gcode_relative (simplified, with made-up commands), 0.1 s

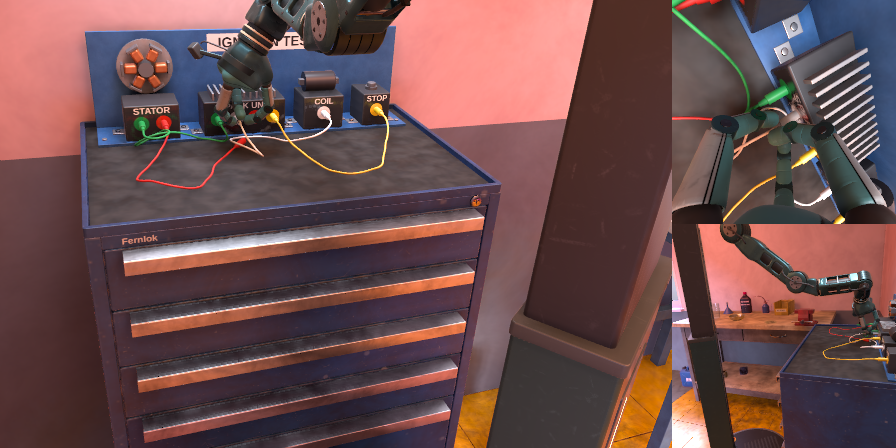R 609 -250 1012, 35 -19 -92, -5 -98 18, 14, tips 0 -16 149, -10 -6 133, -16 9 148. Base. Camera -200 643 1418, 48 -74 -47, -82 -56 5

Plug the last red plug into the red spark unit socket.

G91 G1 X0.0 Y0.0 Z0.0 A0.0 B0.0 C0.0 S15.5
M100 (thumb) 0.0 3.5 0.3
M100 (middle) 1.0 -1.8 0.9
